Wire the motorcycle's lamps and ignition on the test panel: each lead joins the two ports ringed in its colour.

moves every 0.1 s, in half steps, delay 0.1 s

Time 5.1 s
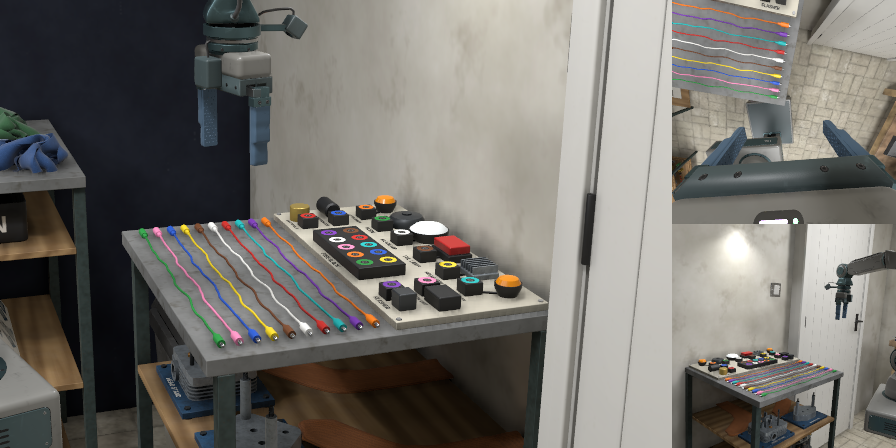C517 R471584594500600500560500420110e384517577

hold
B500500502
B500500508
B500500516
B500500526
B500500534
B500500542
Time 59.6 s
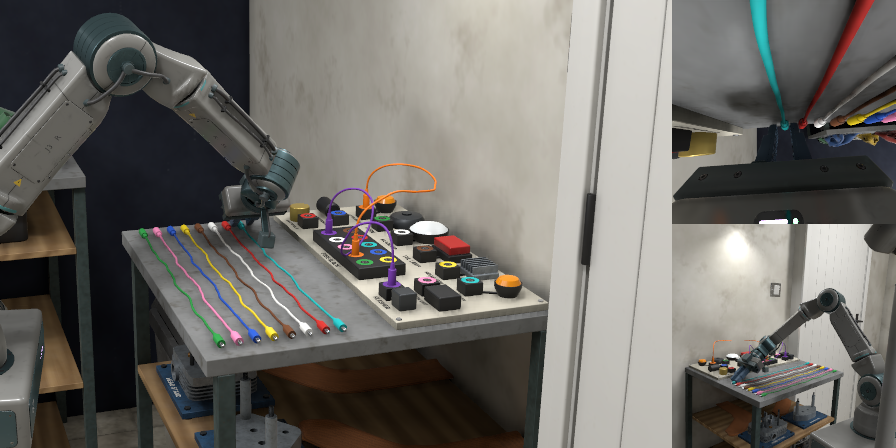C517 R459649734469557576407500463018e425561643

hold
hold
R500500500500500500482
hold
hold
hold
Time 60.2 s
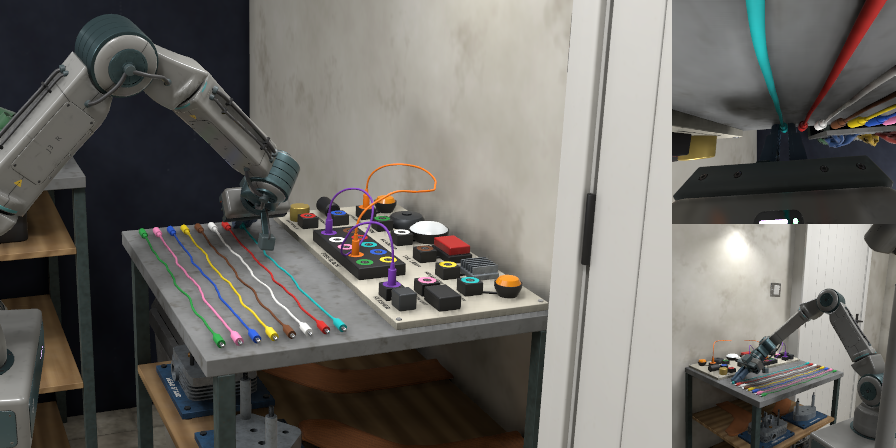C517 R459649734469557576407500463011e425561643

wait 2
R500486500
R500468500
R503442501497500499500
R505424502494500497500
R514406502475500491500
R525396501455500483500
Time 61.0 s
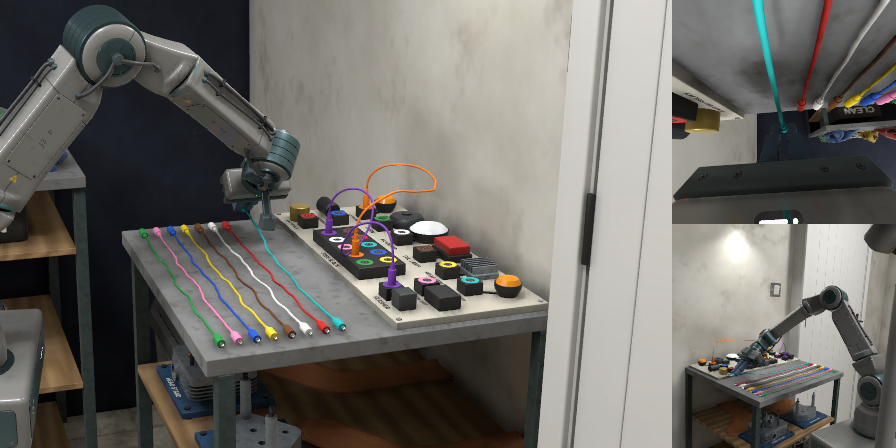C517 R460639734470559575407500463011e420557643

R549398499435500475500
R573412494424500470500
R596438473417498466500
R603464451415490463500
R596484428421476460500
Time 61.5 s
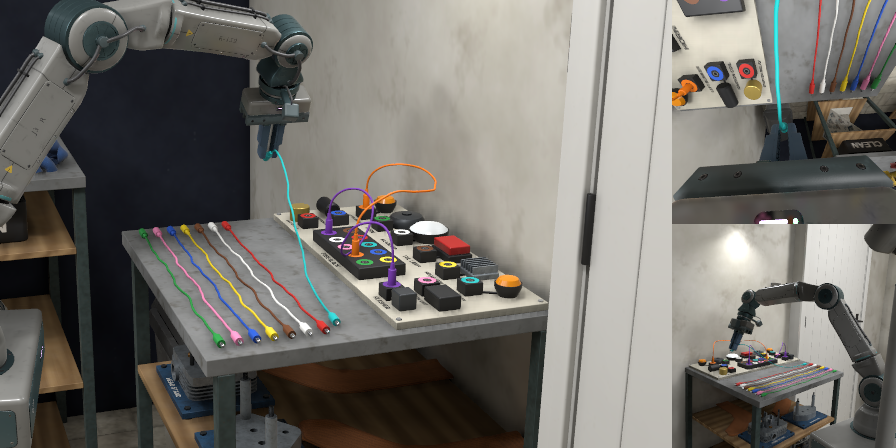C517 R477616731489596525408500461011e415560663

R579496418427462459500
R568502409432452456500
R567506402436448454500
R570516396447444455500
R573526393462440461500
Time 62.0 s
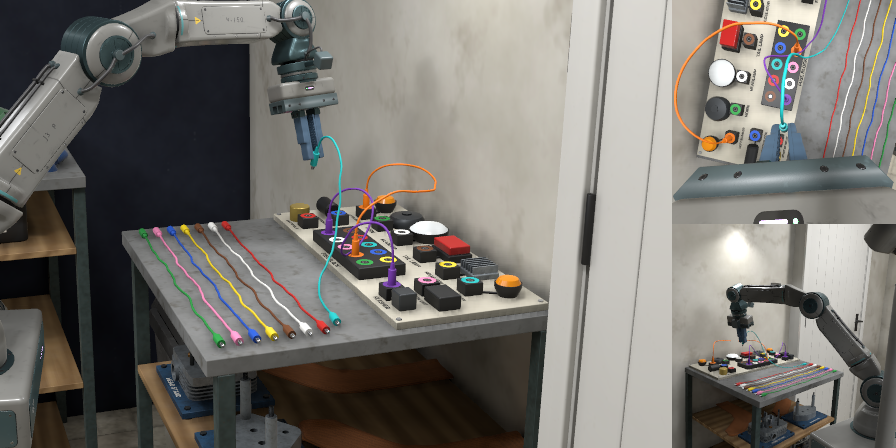C517 R494615712524594474425501434011e413562670

R572544400478444475500
R567562416490452489500
R557574446497468499500
R543572471
R527558491500496500500
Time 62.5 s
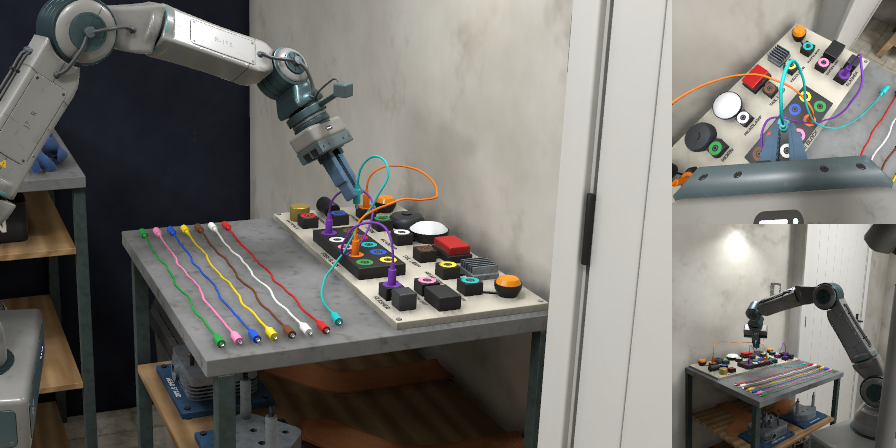C517 R513628689553581476460500408011e410555660

R517542498
R506520499
hold
hold
hold
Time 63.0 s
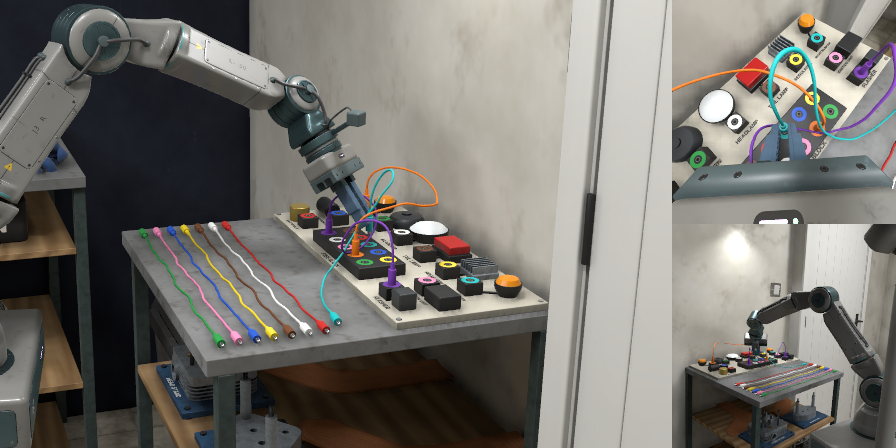C517 R516636689554581476460499408011e412557661

hold
hold
hold
hold
R493502504501500502500
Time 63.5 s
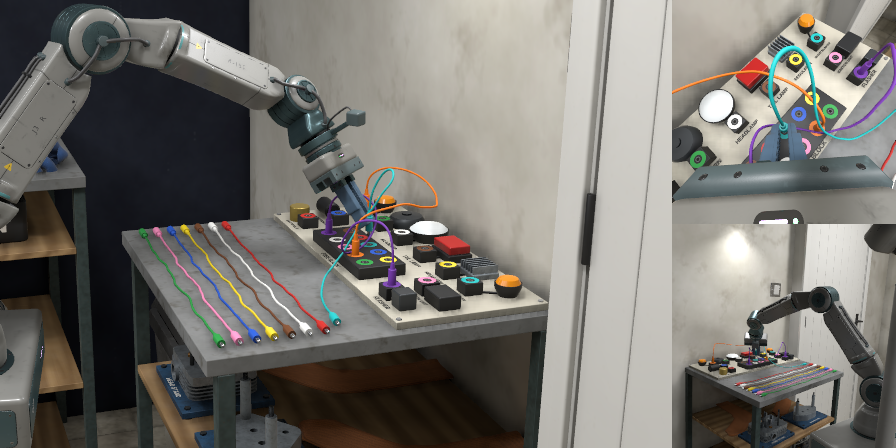C517 R516635689554581476460499408011e412557661

R487504509
R488508508
R495512503
R503510496
R509504495
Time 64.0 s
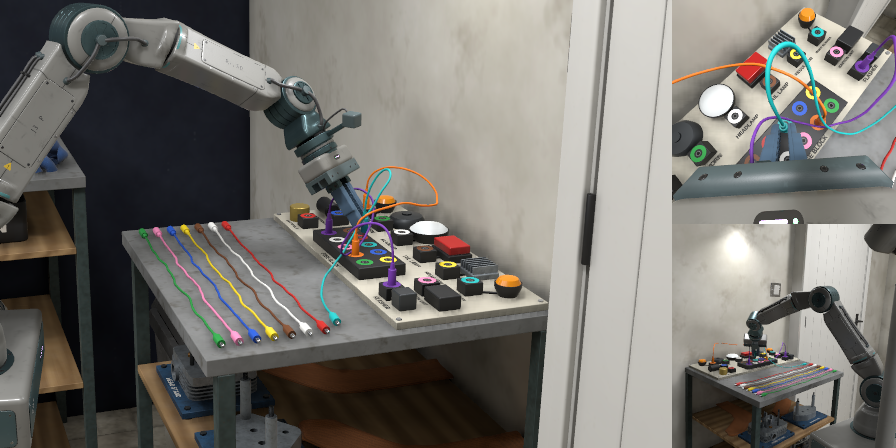C517 R514637690553582477460499408011e412557662

R511498494
R509498495
R505498497
hold
hold
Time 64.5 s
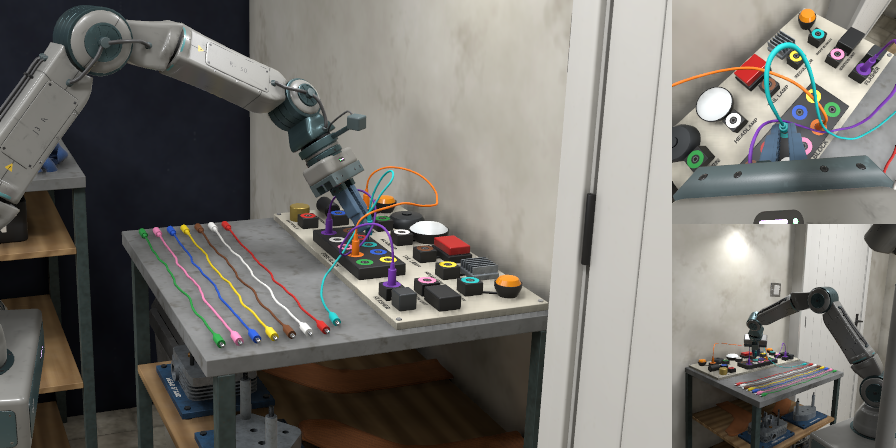C517 R516637689553582477460499408011e413558662

hold
hold
hold
R499504498503500501500
R499510498
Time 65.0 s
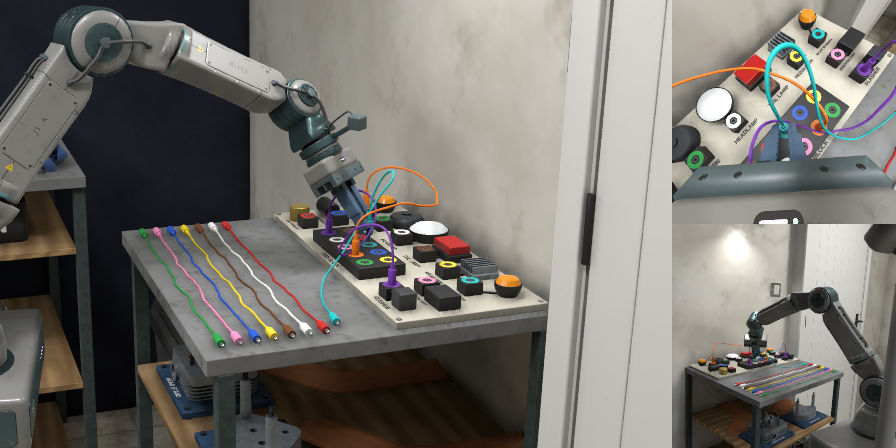C517 R516637689553582477460500408011e413558661

R501514497
R500518500
R500522500
R498524501
R500530500
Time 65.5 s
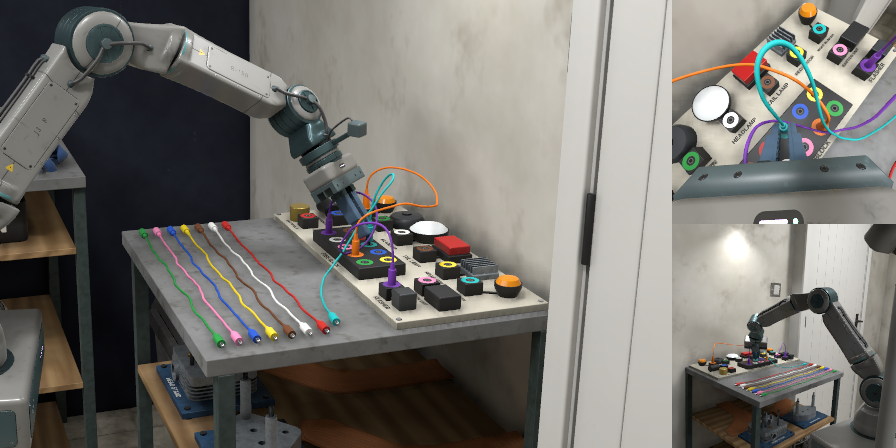C517 R516640689553582478460501408011e413559662

R500530500
R500528500
R500524500
hold
hold
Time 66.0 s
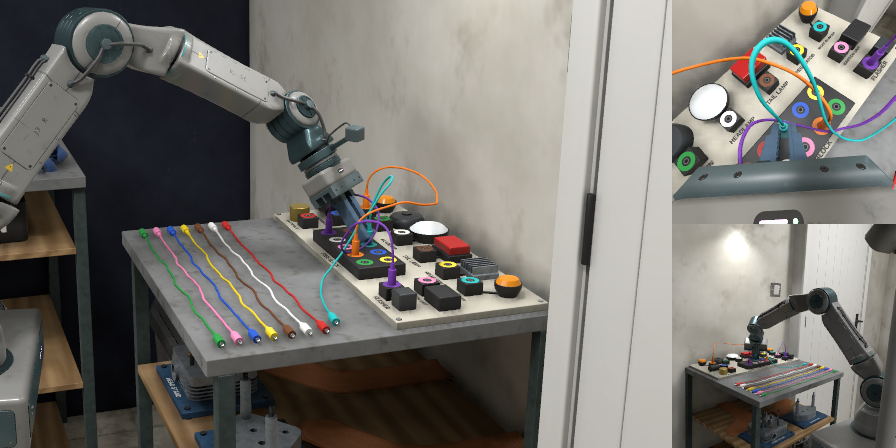C517 R516642689554581477460501408011e413559663

hold
hold
R500512500
R500504500
R500500500
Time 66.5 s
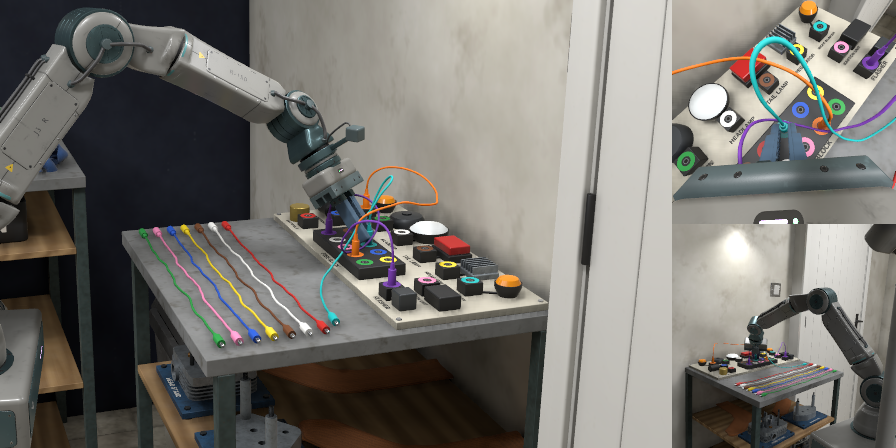C517 R516642689554581477460500408011e413559663

R500496500501500502510
R500496500500500500507
hold
hold
R500498500
R492488502
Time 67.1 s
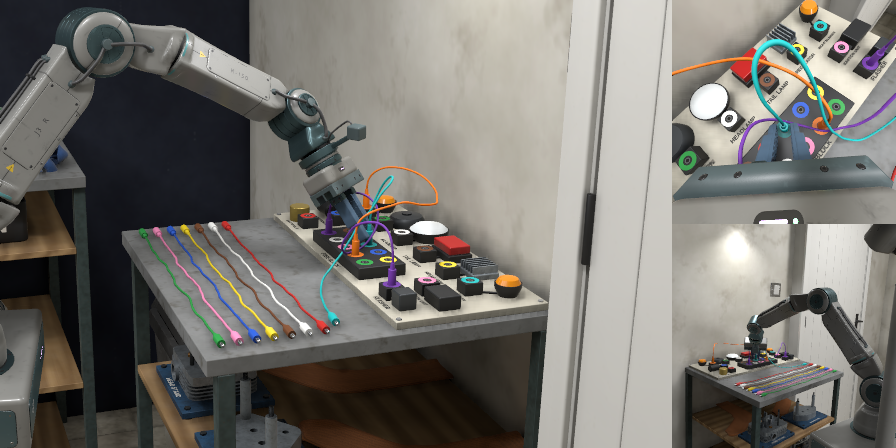C517 R516641689553582477461500408018e414559662

R483474506
R470454511
R460436514
R446416512
R437404508501498502500
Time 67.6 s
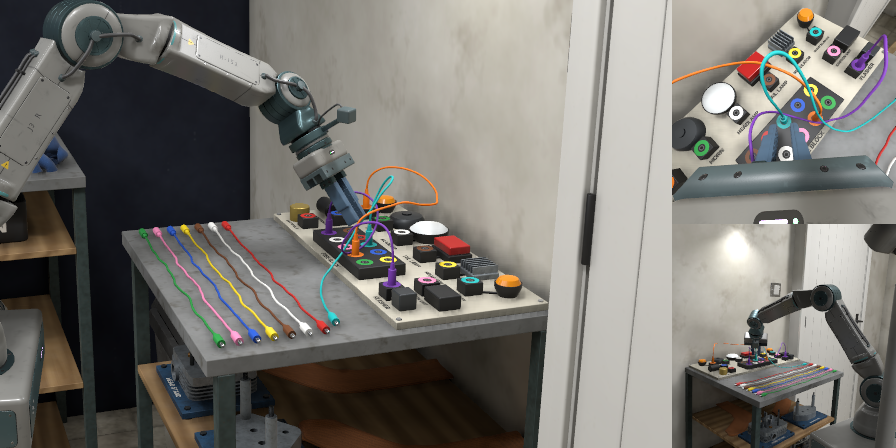C517 R509631691553582478461500408018e405553659

R434400485502490508500
R440408461505478518500
R462440436508458532500
R485476422509440543500
R502502416504428552500
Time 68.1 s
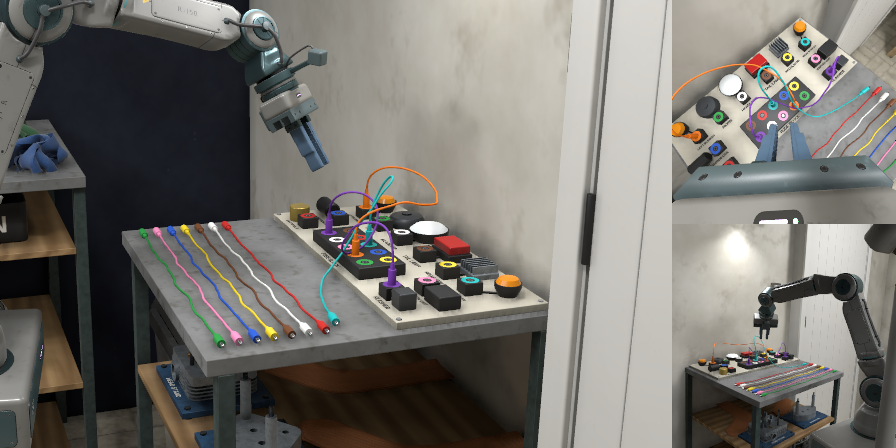C517 R496610683543590491481499402018e395544644

R505512414499424555500
R507518418492424554500
R509522417485424553500
R508524419477424550500
R509528421472424546500
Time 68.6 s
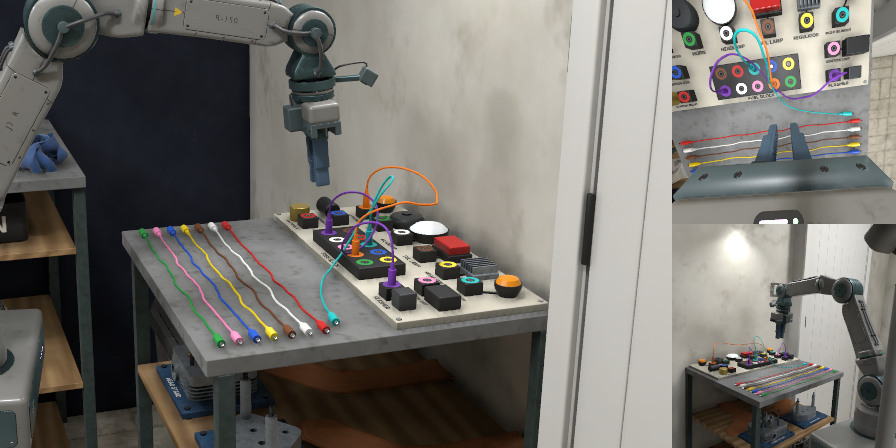C517 R497613662500600499545500411018e415552638

R510530423465424541500
R510530423460424536500
R511532429455424530500e534532514
R510532432452426525500e512514514
R510534432448426518500
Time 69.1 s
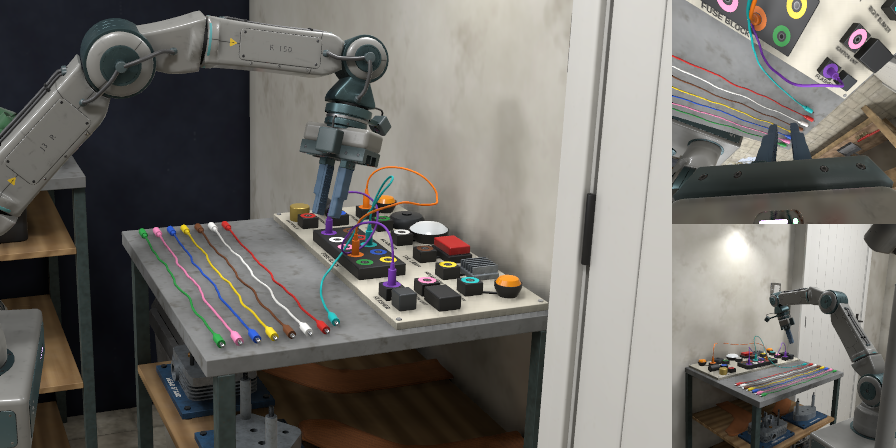C517 R500621643481589459591500458018e427562640

R512538435446426510500
R510546436447426503500
R509552439452430498500
R506560447464448496500
R504562460480470497500
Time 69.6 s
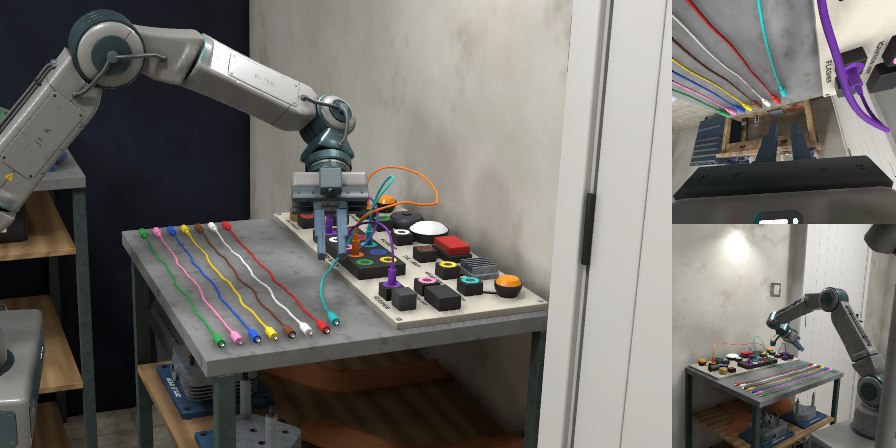C517 R503632626514562423598500519018e420557643

R504556473
R503542487
R501522497
hold
hold
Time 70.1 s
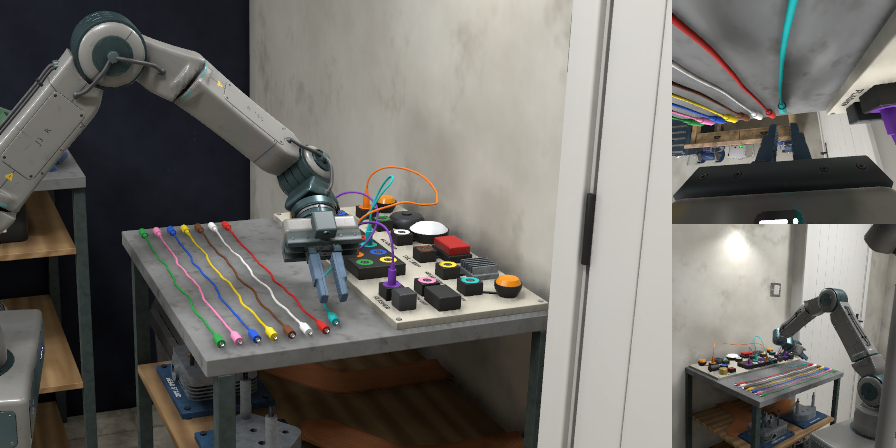C517 R503643622521557421596501526018e422559644

R499502498
hold
hold
hold
R501510502
R501520502500498500500
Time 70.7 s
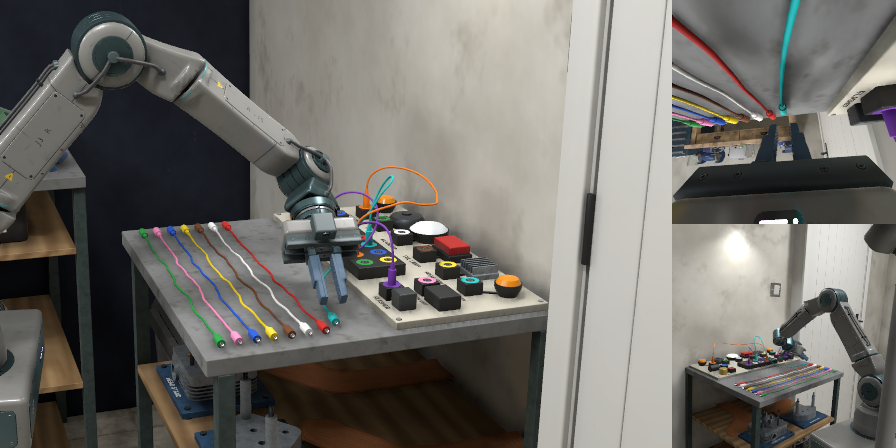C517 R503643622521557421597500526018e422559643

R500528500
R500528500
R500522500
R500514500
R500506500
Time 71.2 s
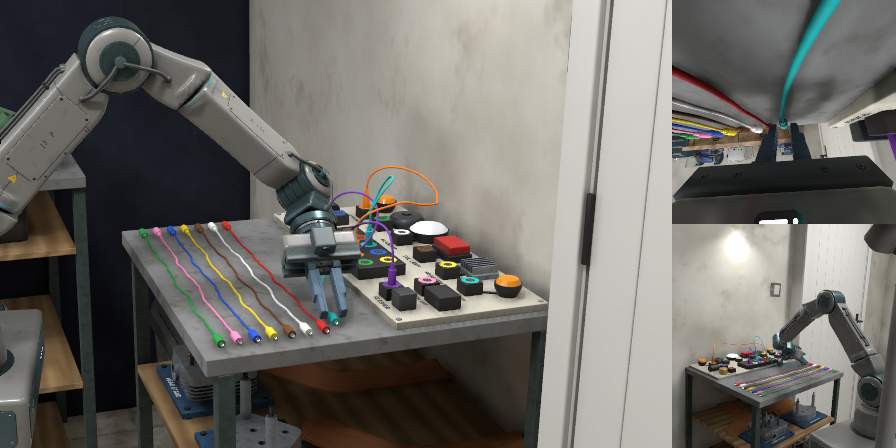C517 R503649622522557421596500527018e425561645

hold
hold
R500500500501500497482
hold
R499500498500500500500
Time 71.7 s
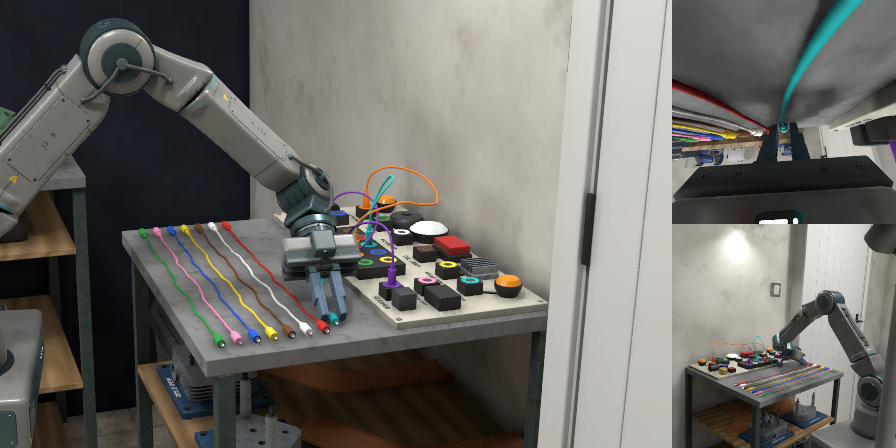C517 R503650622522557421596499527011e425561645

hold
hold
hold
R499484503
R497466506
R493440513
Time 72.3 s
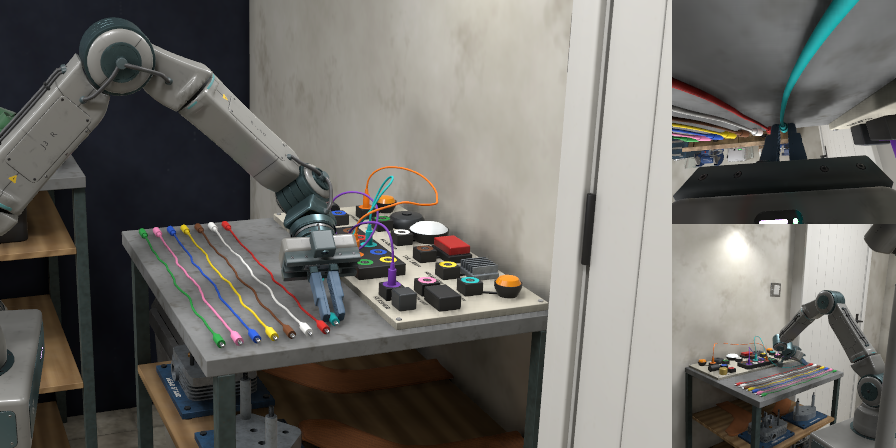C517 R503648622522557421596500527011e423560644

R489420517505500502500
R479400524523500506500
R470388529542502512500
R458386537561502518500
R463392546574502520500
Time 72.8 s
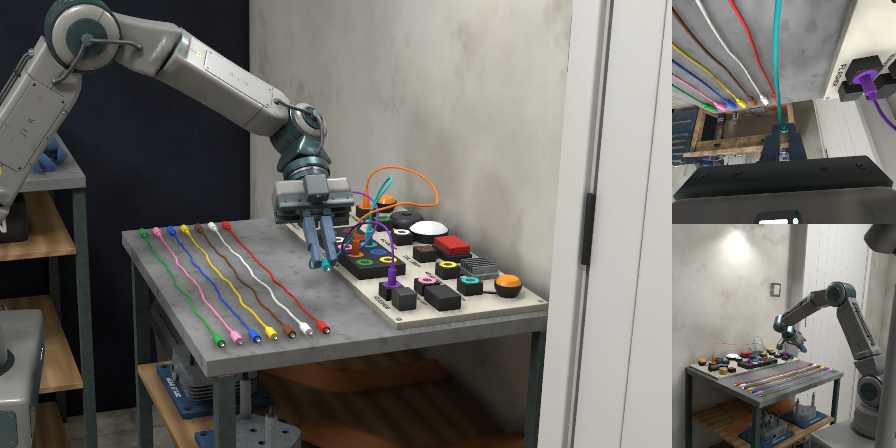C517 R498625628518573434596500527011e408549637

R509410552582506519500
R567434551583514518500
R609468541580532515500
R618492527577548510500
R618510520575560502500
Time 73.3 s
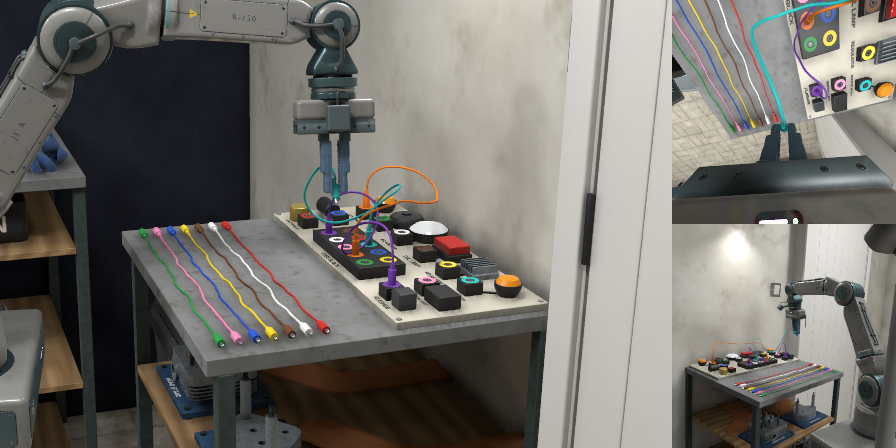C517 R509607639501600494599500511011e425559627

R619520517576564494500
R620534519571564486500
R620546519566566479500
R614568520544564481500
R601586517524558490500
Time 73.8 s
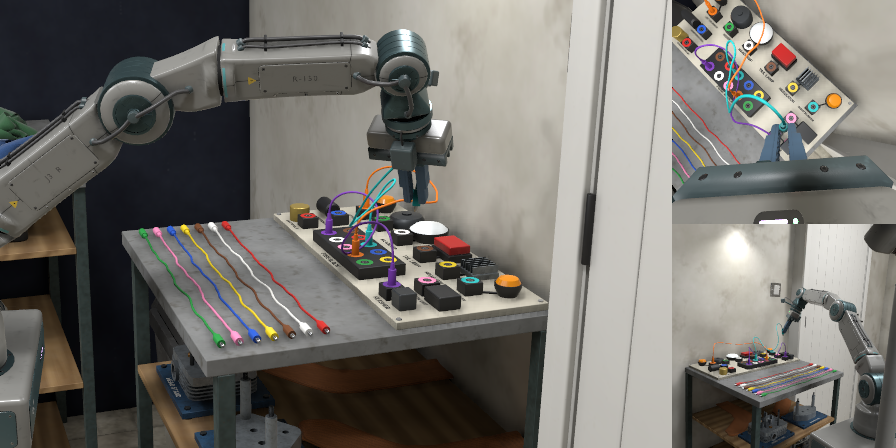C517 R538614644522585548590500457011e438573616

R578592516509540495500
R554586513
R531570507
R518552504500502500500
R506526503
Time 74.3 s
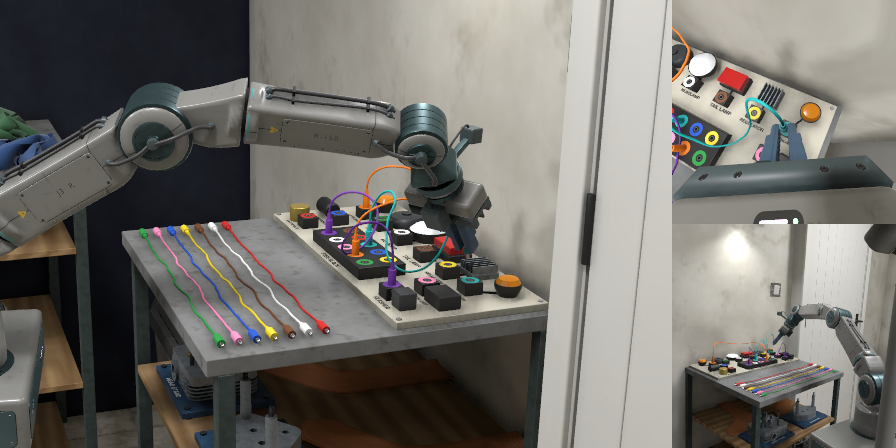C517 R553632647535581547579501438011e444581617

hold
R500502500
hold
hold
hold
R500508500
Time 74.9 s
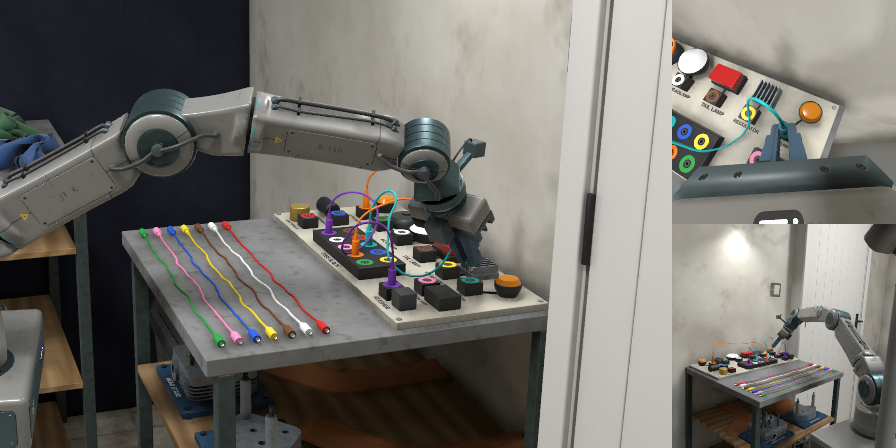C517 R554636648536581546578501438011e445582617

R500516500
R499520498497500499500
R499518498
R500518500
R500522500
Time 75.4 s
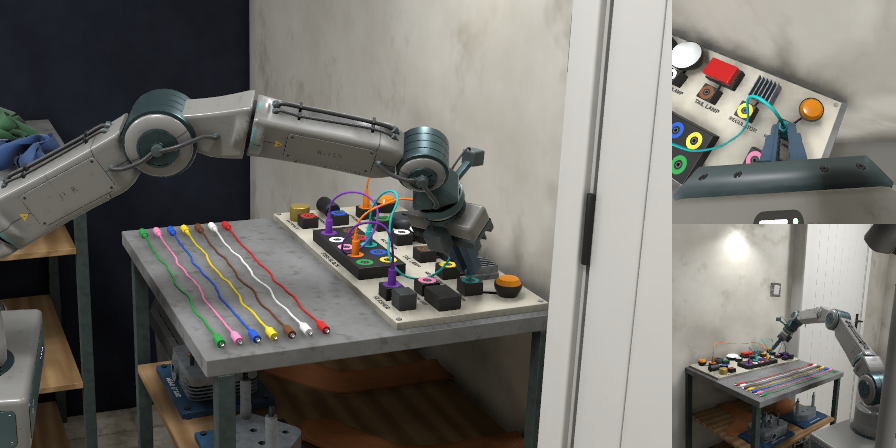C517 R554640648536581545578500438011e445582617

R500528500
R499532498
R499532498
R499530498
hold
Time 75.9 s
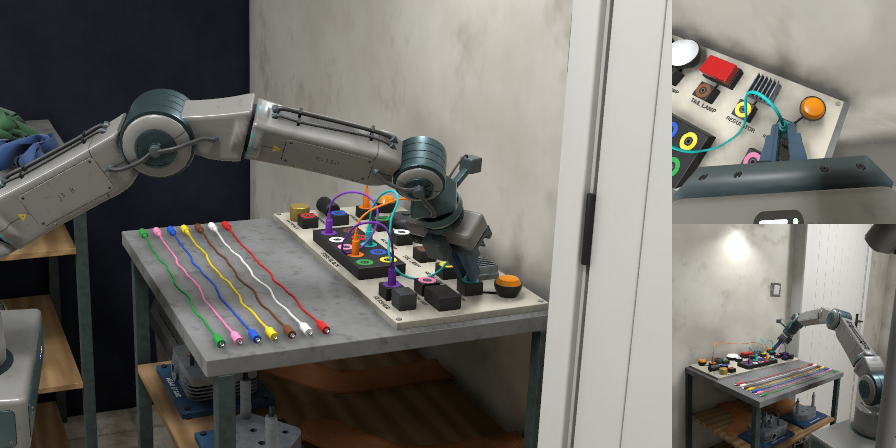C517 R554641648538580546578499438011e445582616

hold
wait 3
R499518498
R499506498
R499502498
R499500498499500503510
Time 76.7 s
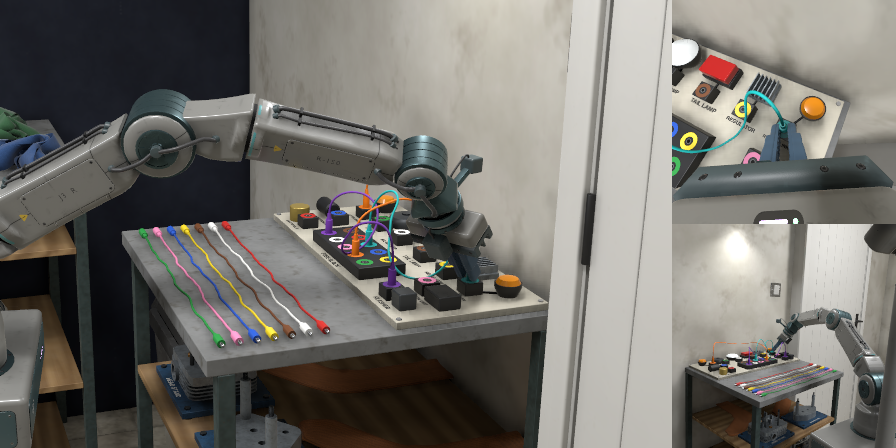C517 R554641648537581546578500438011e445582616

R499498498499500503508
R499494498
R495486494
R485474485
R476452472
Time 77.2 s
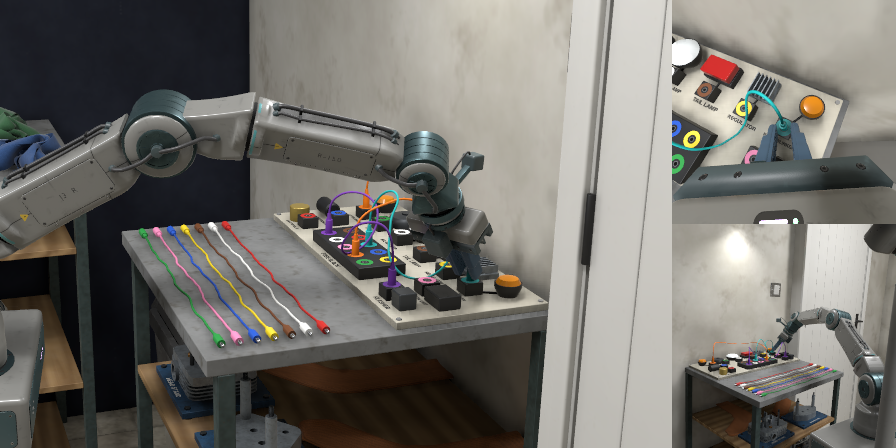C517 R553639646535582546578501438019e444581616

R466434461
R455418451
R441408443498498501500
R429406437488490508500
R420414436475480517500
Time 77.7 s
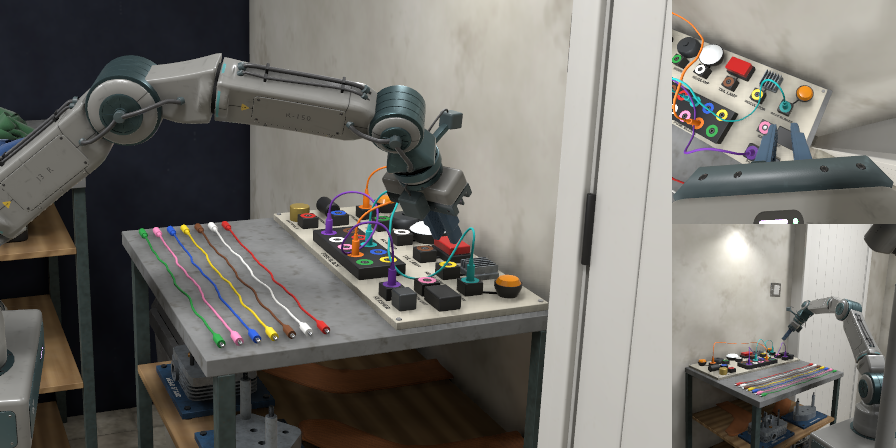C517 R540618633533583544580500440019e432568611

R417438444456466527500
R415464454439454534500
R418494464428450535500
R418514468423448531500
R421530469420448523500
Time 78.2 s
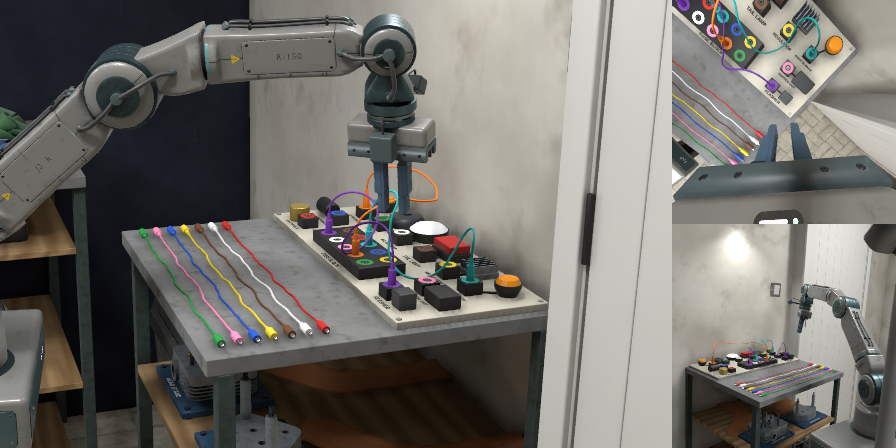C517 R522610622504600508595499469019e432567618

R427544472418448515500
R440558475418448507500
R448566477418446498500
R457574482419448492500
R465578489427450486500
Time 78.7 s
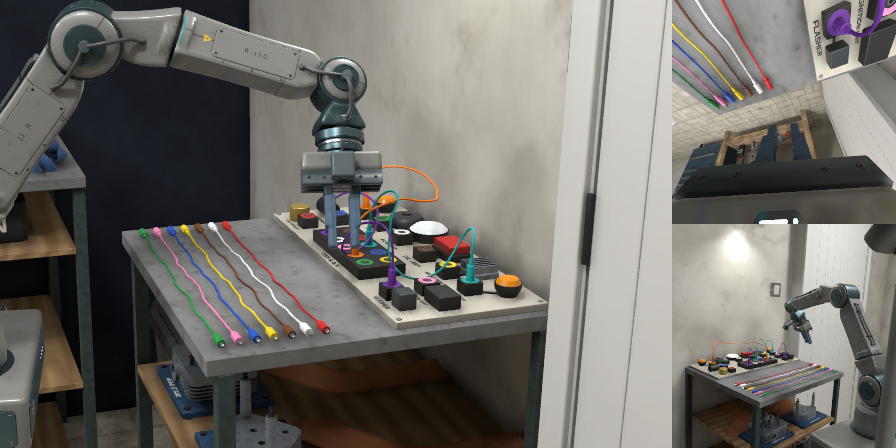C517 R504625615512577438598499518019e414552635

R475580495448462486500e485496532
R480578497469476491500
R489564497
R496546500
R498524501500500500500
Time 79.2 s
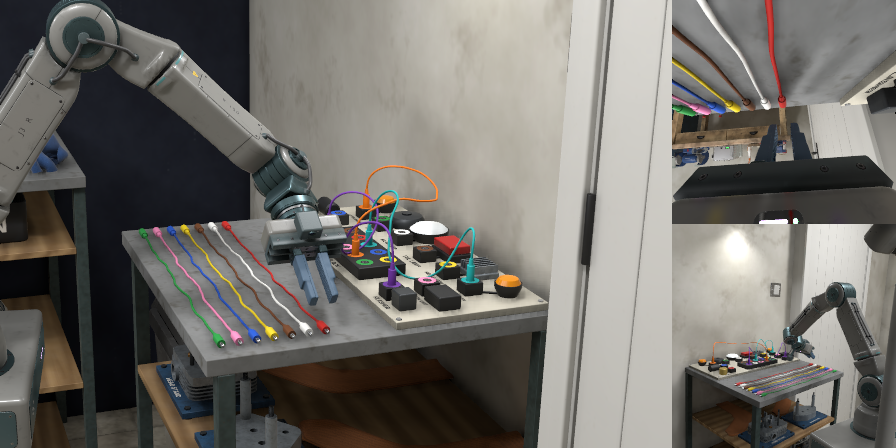C517 R500641614530558424593500537019e414553641

hold
hold
hold
hold
R503510501
R505520502500498500500
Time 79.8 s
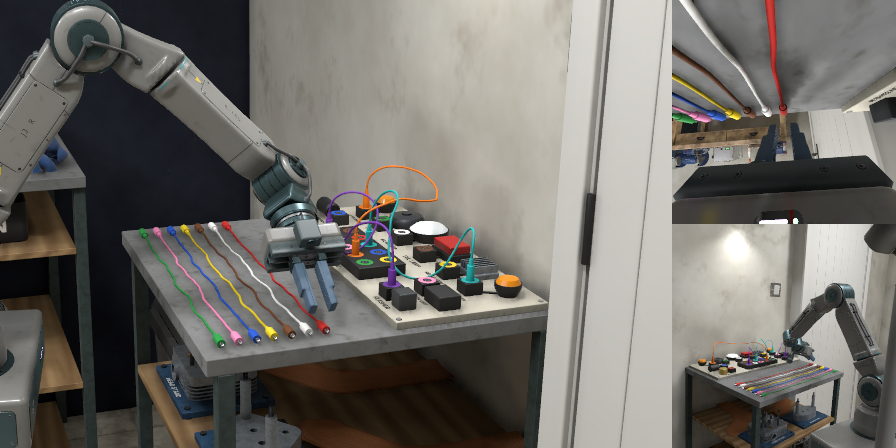C517 R500644614530558424593500537019e416554641

R505530502
R503528501
R500522500
R500516500
hold
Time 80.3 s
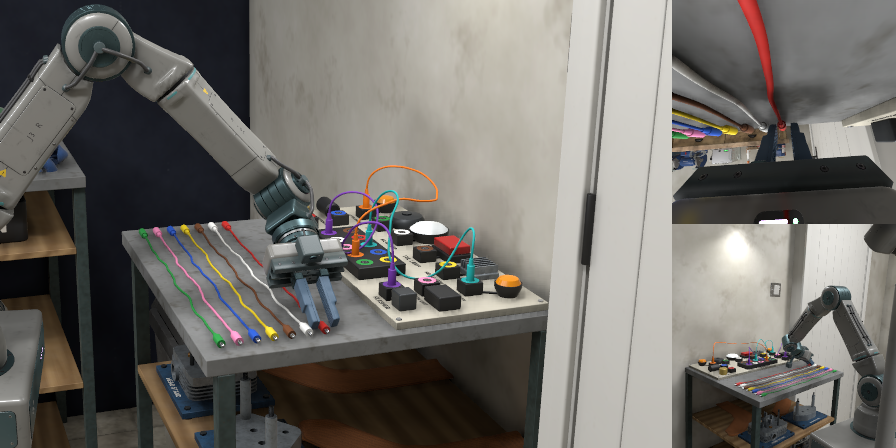C517 R500650614531558424593500538019e419556643

hold
R500502500500500500482
hold
hold
hold
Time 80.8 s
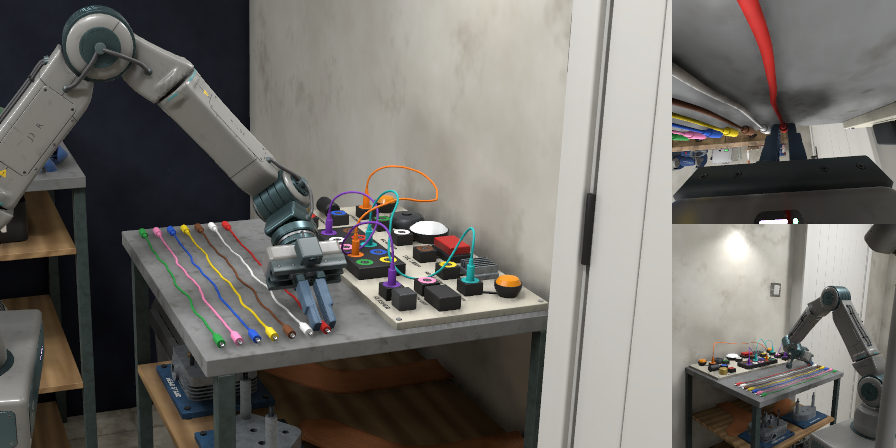C517 R500650614530557424593500537011e419556643

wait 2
R503486501
R503466501
R504436498
R505416502505500502500
R517396507522500509500
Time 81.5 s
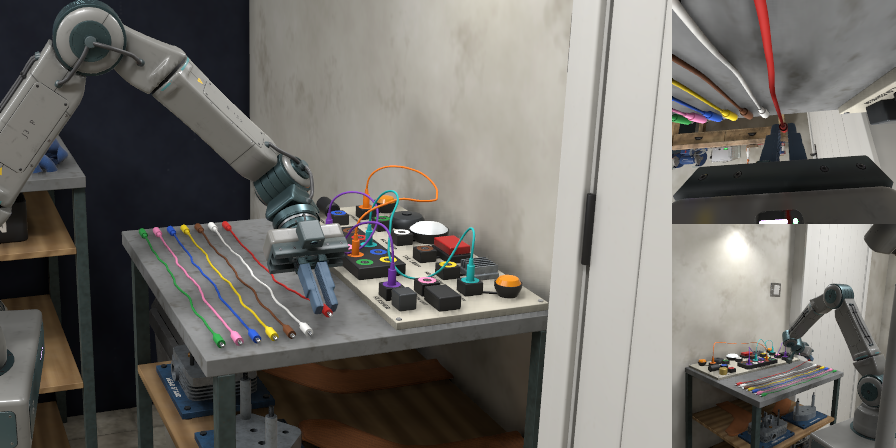C517 R501641614531558424593500538011e416554642

R528388515542502516500
R546398532559502523500
R563418557571500529500
R564446593581502530500
R548470624588508531500
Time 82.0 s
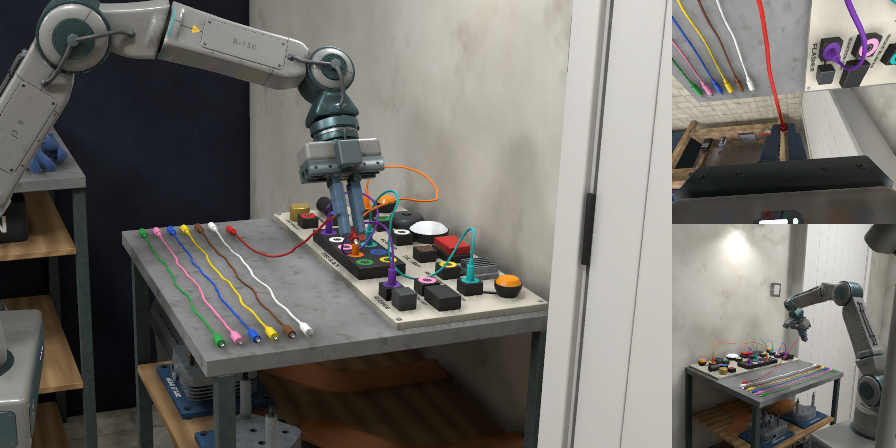C517 R512617623516589458593500537011e414551632

R523490641588522527500
R505502639585540521500
R487508635583550516500
R478512635582554510500
R476518641571556502500
